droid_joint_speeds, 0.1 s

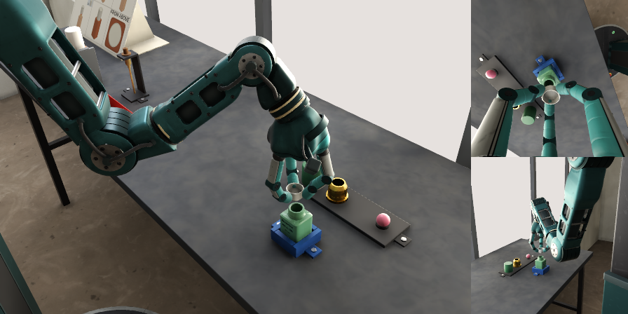R joints 15 15 110 -17 -88 -158, 475 -141 126, -1 0 -100, -74 67 0, 24, tips 0 -17 151, 18 11 151, -19 11 151. Torso joints 684. Base. Camera 206 -698 667, 23 77 -60, 94 -33 -6

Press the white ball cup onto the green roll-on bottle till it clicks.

[0.07, 0.03, -0.19, 0.12, 0.08, 0.02, 0.94, 0.000, 0.000, 0.000, -0.015, 0.007, 0.005, 0.000, 0.000, 0.000, 0.000, 0.000, 0.000, 0.00]
